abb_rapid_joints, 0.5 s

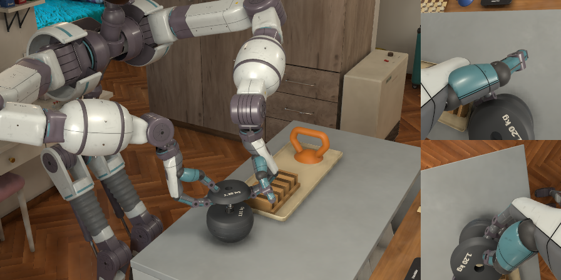R joints 130 69 -123 132 -106 50 23, 607 -212 150, 64 61 -47, -34 -32 -88, 12, tips 22 42 152, 35 74 155, 14 75 156. L joints 128 9 -117 90 101 -70 119, 683 -146 140, -37 -34 -86, -62 -60 50, 0, tips 124 -79 91, 31 -59 150, 6 -61 148. Torso joints 479. Base. Camera 1369 -1358 1004, -49 75 -45, 84 54 -3
T_ROB_R: MoveAbsJ [130.5,69.0,-122.8,131.5,-106.4,50.2,23.0], vmax, fine, tool0;
T_ROB_R: g_MoveTo 11.8;
T_ROB_R: Set_thumb [22.2,42.0,151.8];
T_ROB_R: Set_index [35.2,74.0,155.3];
T_ROB_R: Set_middle [14.5,74.5,156.0];
T_ROB_L: MoveAbsJ [128.4,9.4,-116.8,89.5,100.5,-70.4,119.1], vmax, fine, tool0;
T_ROB_L: g_MoveTo 0.0;
T_ROB_L: Set_thumb [123.5,-79.2,91.4];
T_ROB_L: Set_index [31.2,-59.3,150.4];
T_ROB_L: Set_middle [6.2,-60.5,147.8];
Set_torso [479.5];
Set_base [0.0,0.0,0.0];

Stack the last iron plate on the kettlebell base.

T_ROB_R: MoveAbsJ [128.1,67.3,-123.3,130.1,-108.1,49.7,24.0], vmax, fine, tool0;
T_ROB_R: g_MoveTo 0.0;
T_ROB_R: Set_thumb [27.5,68.3,142.6];
T_ROB_R: Set_index [31.3,55.5,148.2];
T_ROB_R: Set_middle [6.5,47.5,140.0];
T_ROB_L: MoveAbsJ [127.5,8.9,-117.9,89.3,99.9,-68.9,119.4], vmax, fine, tool0;
T_ROB_L: Set_thumb [123.5,-79.3,91.3];
T_ROB_L: Set_index [28.3,-57.0,148.8];
T_ROB_L: Set_middle [6.5,-54.4,144.8];
